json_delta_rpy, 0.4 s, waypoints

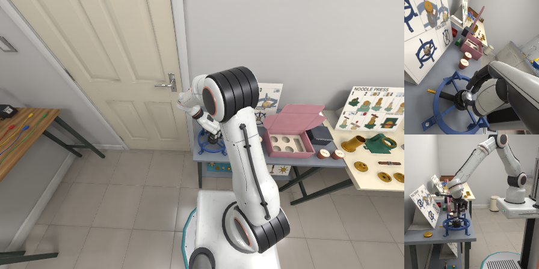R 538 115 105, 1 -5 -100, -20 -98 5, 29, tips 22 41 176, 34 91 178, 9 91 178, -14 58 90, -31 56 81. Base. Camera 14 161 829, 58 3 -81, 5 -100 0

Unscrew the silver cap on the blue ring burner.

{"arm": {"position": {"x": 0.5, "y": -3.6, "z": -2.4}, "rotation": {"roll": 0.4, "pitch": 0.3, "yaw": -48.4}, "grip": 0.17, "thumb": {"thumb_x": 0.0, "thumb_y": 3.8, "thumb_z": -0.1}, "index": {"index_x": 0.0, "index_y": -3.5, "index_z": 0.0}, "middle": {"middle_x": 0.0, "middle_y": -4.5, "middle_z": 0.0}, "ring": {"ring_x": 0.0, "ring_y": -0.8, "ring_z": 3.7}, "little": {"little_x": 1.0, "little_y": -1.3, "little_z": 4.1}}}
